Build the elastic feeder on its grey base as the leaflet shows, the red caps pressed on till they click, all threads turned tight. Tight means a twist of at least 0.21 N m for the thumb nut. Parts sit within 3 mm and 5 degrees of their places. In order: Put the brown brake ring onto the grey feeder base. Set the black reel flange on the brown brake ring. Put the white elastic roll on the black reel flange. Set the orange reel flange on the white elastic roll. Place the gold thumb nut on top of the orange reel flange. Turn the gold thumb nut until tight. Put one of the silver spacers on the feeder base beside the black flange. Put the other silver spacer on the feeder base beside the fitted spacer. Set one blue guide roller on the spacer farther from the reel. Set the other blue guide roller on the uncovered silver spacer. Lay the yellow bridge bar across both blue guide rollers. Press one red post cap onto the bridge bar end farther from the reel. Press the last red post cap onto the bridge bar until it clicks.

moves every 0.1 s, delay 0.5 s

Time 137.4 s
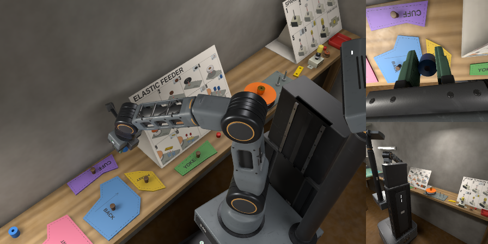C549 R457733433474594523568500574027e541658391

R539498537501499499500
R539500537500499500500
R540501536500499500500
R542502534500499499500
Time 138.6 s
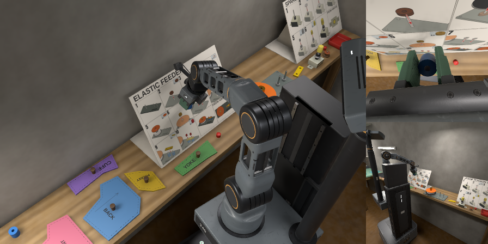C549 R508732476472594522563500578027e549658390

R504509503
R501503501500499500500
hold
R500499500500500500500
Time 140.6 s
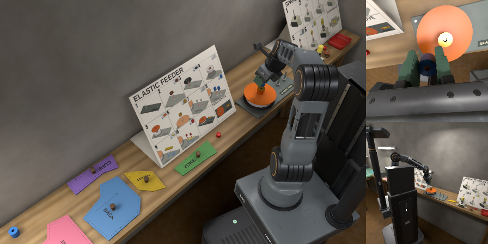C549 R581739514477594525574500567027e591658424

hold
hold
R504501505
R508503511
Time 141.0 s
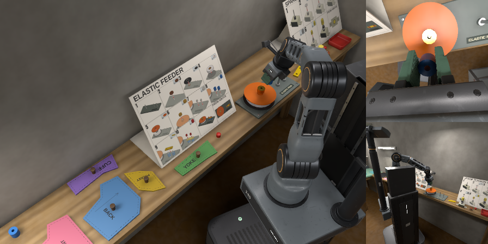C549 R584739516477594526575500567027e593658425

R513505518500499500500
R518506524
R524507531500499500500
R527508536500498500500
R528509538
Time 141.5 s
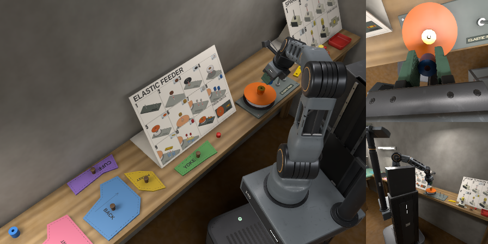C549 R586740518477594526574500567027e593659428

R528509538501499500500
R528509538501499500500
R526510536
R522512529500499500500
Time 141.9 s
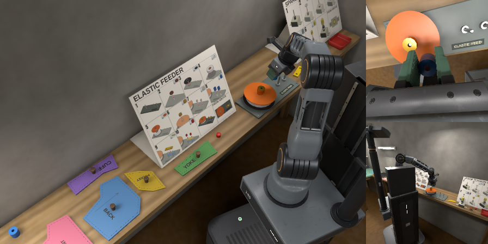C549 R594742529476594525573500568027e597663442

R516514521
R509515512
R503513505501500499500
R501507501
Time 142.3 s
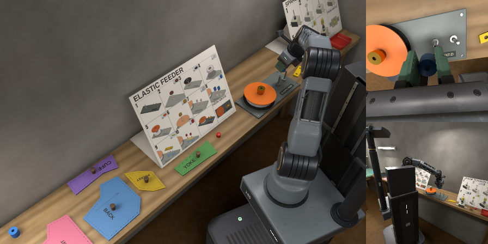C549 R606746546476594524572501570027e603672458

hold
hold
R499500500
hold
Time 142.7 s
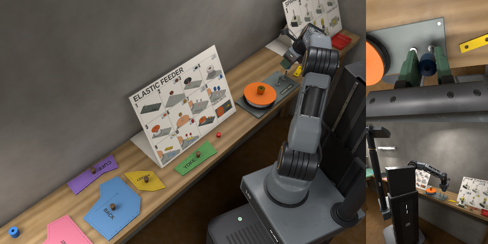C549 R612752554475594524571501570027e605677465

hold
R501503500
R501506500
R500507500
R500506500
R500506500
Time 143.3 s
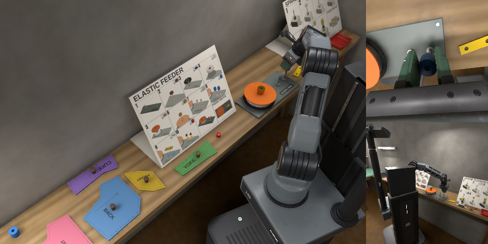C549 R612754554476594525571500570027e605677465

R500506500
R500506500
R499509500
R499512500
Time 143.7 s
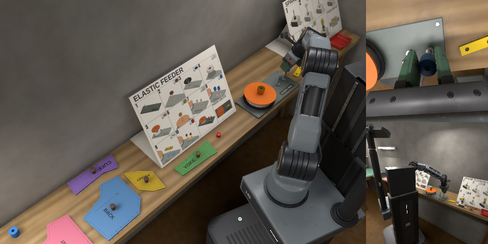C549 R612756554476594524571500570027e606678466

R499514500
R499515500
R500514500
R500511500
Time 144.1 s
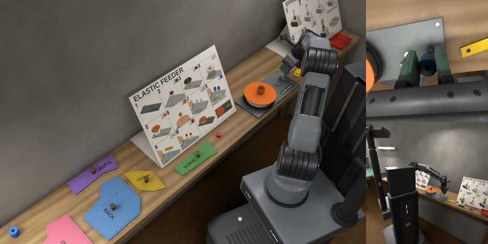C549 R612759554476594525571500570027e606679467

R500508500
R499505500
R499503500
hold
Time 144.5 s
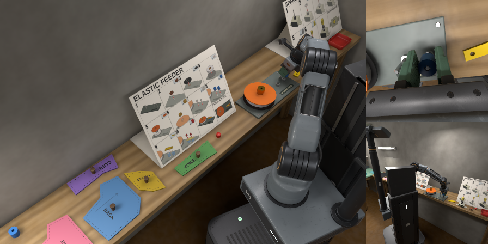C549 R612765554476594525571500570027e606681469

hold
R499500500500500501510
R499500500500500501509
hold
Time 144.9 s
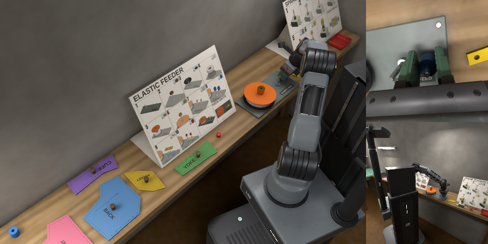C549 R612768554476594525571500570027e607682470

hold
hold
R501500500
hold
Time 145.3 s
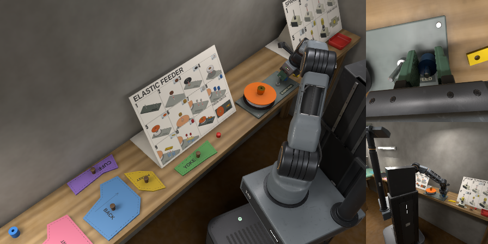C549 R612768554476594525571500570027e607682470

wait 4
R500492500
R500483500
R499470499
R496461498500500500508
R488458491500501499500
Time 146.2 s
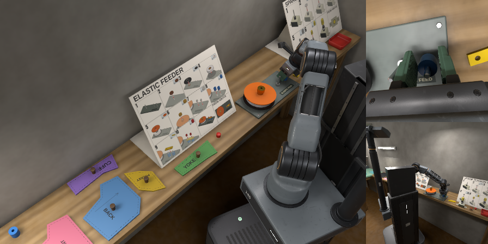C549 R612768554475594525571500570036e607682470

R478461484
R468470477500502500500
R461479472
R457485469499502500500
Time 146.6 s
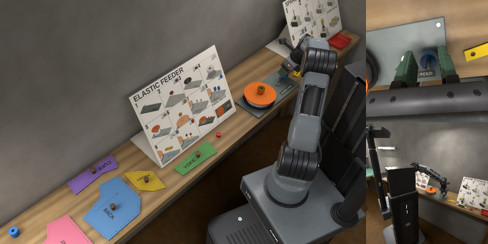C549 R612756554475594525571500570036e605678466

R457488468499503500500
R457489468500503501500
R456489468500502501500
R455490468499502500500
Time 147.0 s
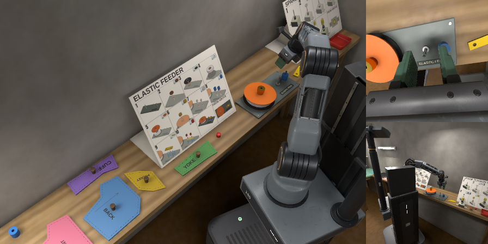C549 R601744546477594526573499568044e599668453

R455490469499503500500
R456489469500503500500
R456489469500503500500
R456489468
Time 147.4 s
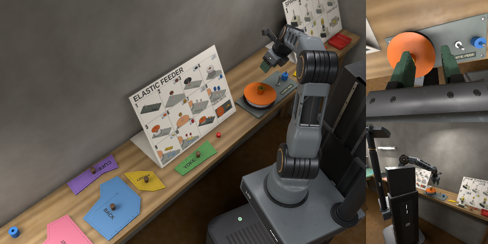C549 R580737530477594527576500565044e592661438

R456489468499502501500
R456488469499503501500
R455488469499503500500
R455488469500502500500
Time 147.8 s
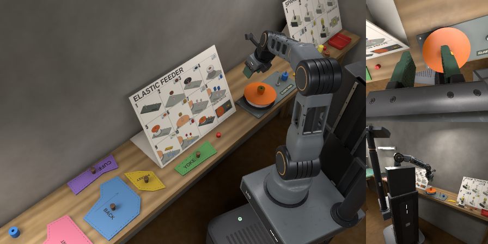C549 R563733518479594528579499562044e590658425

R457488470500502500500
R461492473500502500500
R467497477499502501500
R478505485499501501500
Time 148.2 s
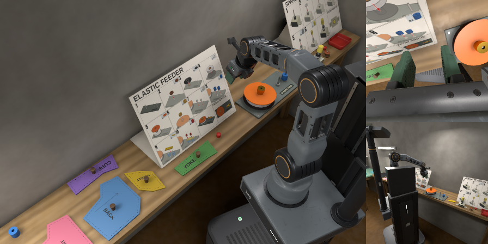C549 R544728503480594528581500559044e591658417

R489510493
R495508498
R498503499
hold
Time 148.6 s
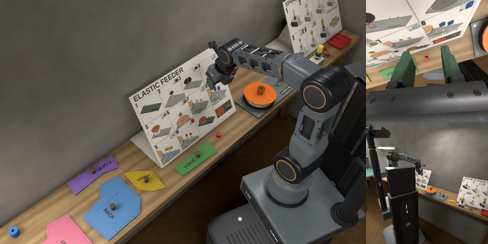C549 R525724489481594529583500555044e591658416

hold
hold
B505500504
B516500510
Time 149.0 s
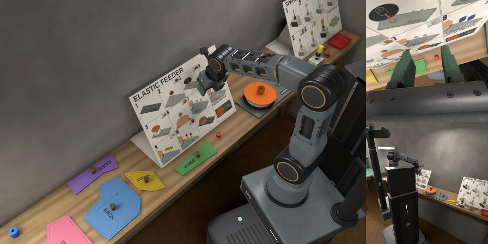C549 R522727487481594529583500555044e590658417

B527500517
B537501523
B546501530
R499500499 B553502533
B559502536
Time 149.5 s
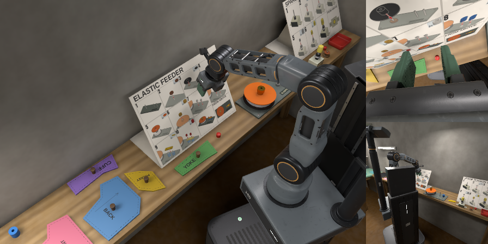C549 R519727485480594528583500556044e587658416

B563502537
B565502538
B565503539
B563502538
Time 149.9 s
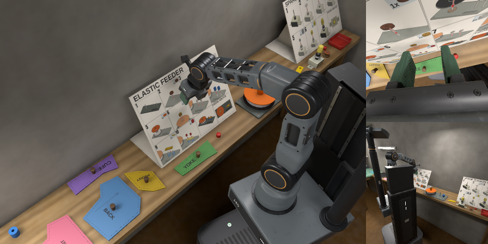C549 R496727469478594526578500563044e570658405

B558502533
B552502531
B545502527
B536501520
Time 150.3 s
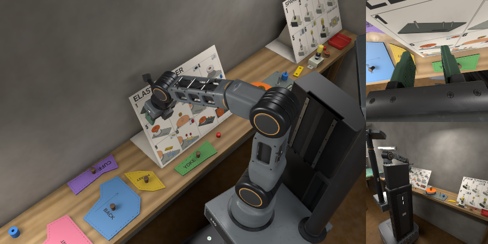C549 R469727446476594524571500571044e547658388

B526501513
B515500508
R501500501
hold
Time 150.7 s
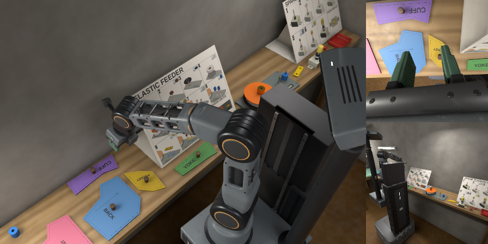C549 R443727417473594521562500578044e530658372

hold
hold
hold
R495502497
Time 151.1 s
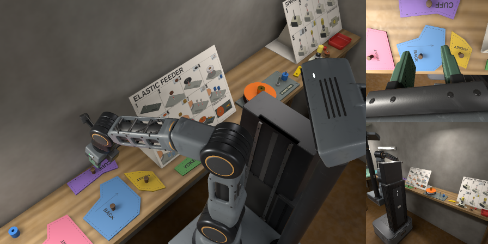C549 R436727409473594521560500580044e525658366

R488506493500501500500
R479510489
R471513484500502500500
R464516480500502500500
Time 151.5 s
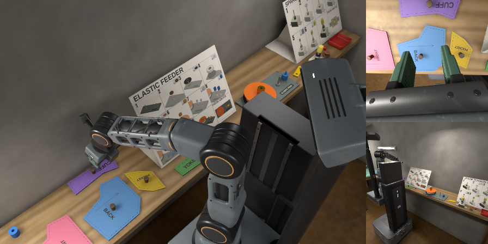C549 R437727410472594520560500580044e525658366

R459519478500502500500
R458520477500502500500
R458520477500503501500
R457519477500503501500
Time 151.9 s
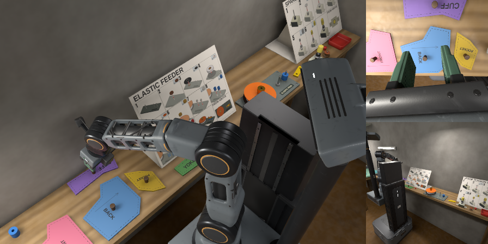C549 R430730406473594521561500579044e518658368

R457519477500502500500
R458520477500502500500
R458520477500502501500
R457519477500502501500
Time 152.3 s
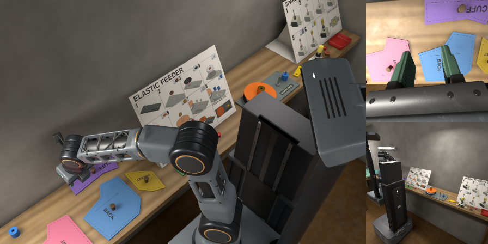C549 R410740395474594522565500576044e501663370

R457519477500503501500
R457519477
R459520477500502500500
R464521480
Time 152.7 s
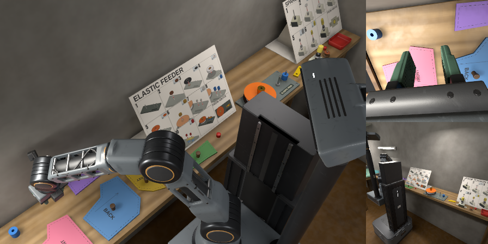C549 R394747386475594523567499574044e483672368

R471522484500501501500
R482519491
R492515497
R497508500
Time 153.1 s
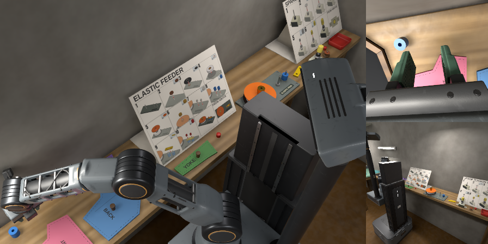C549 R375755375476594524570500572044e466688364

hold
hold
hold
R500501502500501500500
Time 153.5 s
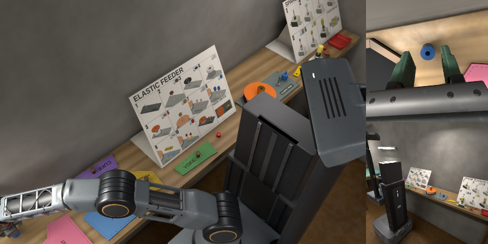C549 R364765369476594524571500571044e459700361

R500503503
R500505503
R500507502
R500509501
R500511501
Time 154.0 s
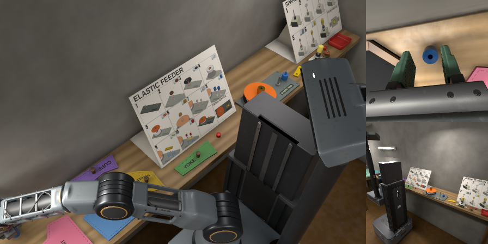C549 R364766369476594524571500570044e458700361

R500511500
R500510500
R500507499
R501505499
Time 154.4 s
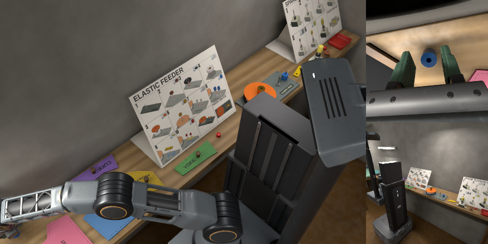C549 R364769370476594525571500570044e458701362

hold
hold
hold
R500500501500500500460
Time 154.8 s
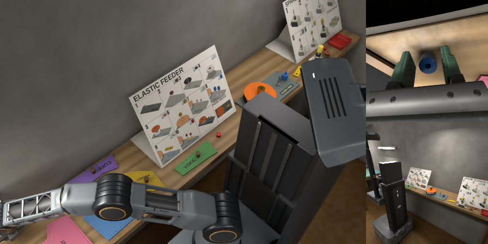C549 R364773370476594525571500570044e457703362

R500500501500500500460
R500500500500500500460
hold
hold
R500500500500500500465
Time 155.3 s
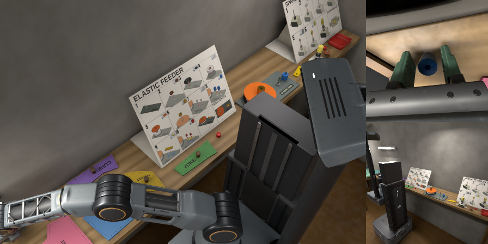C549 R364774370476594525571500570044e457703362

hold
hold
hold
hold
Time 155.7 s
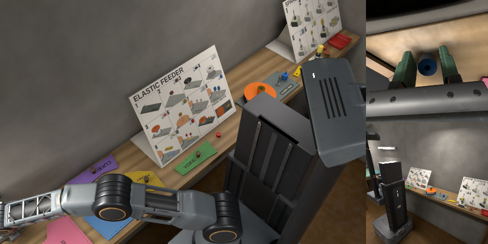C549 R364774370476594525571500570028e457703362

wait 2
R500493500
R501485500
R505475501
R512471501500499500500
R526473502500498500500
R539479503500497499500
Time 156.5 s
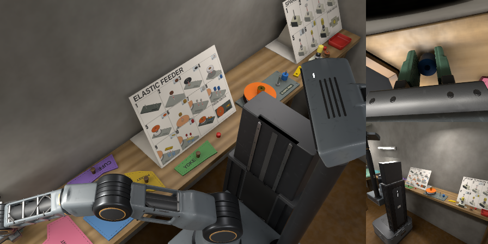C549 R364773370476594525571500570027e457703362

R547482504500496499500
R549484505500496500500
R550485505500496500500
R550485504500496499500
